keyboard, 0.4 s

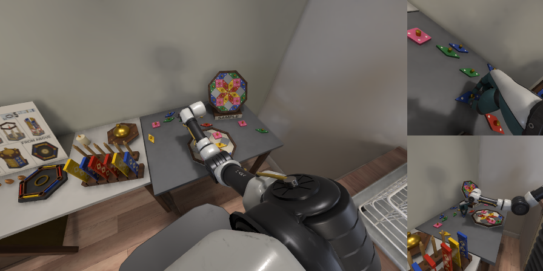R -67 626 632, -1 100 3, -31 -3 95, 5, tips 15 33 124, 15 61 125, 6 43 74, -10 40 66, -21 39 60. Base. Camera 1433, 2 76 64, 100 -2 0

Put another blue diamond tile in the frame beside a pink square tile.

> x4 thumb 0 4 0 index 0 -3 -1 middle 0 0 -1
